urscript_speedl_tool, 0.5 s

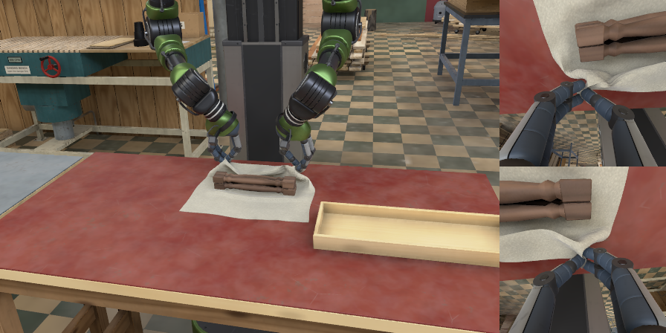R -89 501 1193, 2 96 29, -98 -4 20, 0, tips 0 -5 147, 12 7 147, -12 7 147. L 109 499 1126, 15 96 24, -88 2 47, 0, tips 0 6 146, 12 -5 148, -12 -5 147. Base. Camera 559, -2 41 91, 100 5 0

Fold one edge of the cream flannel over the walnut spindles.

speedl(in_tool([0.125, 0.005, -0.063, -0.06, -0.48, 0.31]), a=5) # right
rq_move(254) # right
set_thumb([0.000, 0.000, 0.000]) # right
set_index([0.000, 0.000, 0.000]) # right
set_middle([0.000, 0.000, 0.000]) # right
speedl(in_tool([0.105, -0.021, -0.054, 0.02, -0.49, -0.46]), a=5) # left
rq_move(255) # left
set_thumb([0.000, 0.000, 0.000]) # left
set_index([0.000, 0.000, 0.000]) # left
set_middle([0.000, 0.000, 0.000]) # left
set_base([0.000, 0.000, 0.000])
